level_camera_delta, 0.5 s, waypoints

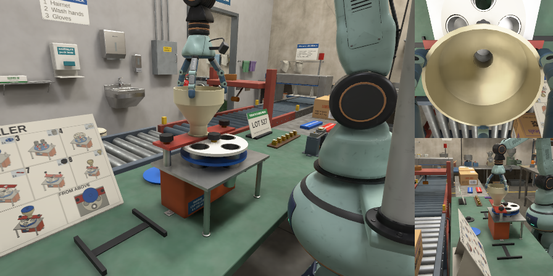R -25 74 715, 0 100 0, -95 0 -32, 142, tips 0 -82 146, 70 39 147, -70 39 147. Base. Camera 426, 1 30 95, 100 -2 0

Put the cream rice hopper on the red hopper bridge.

R500499500t500486493i512508493m488508493
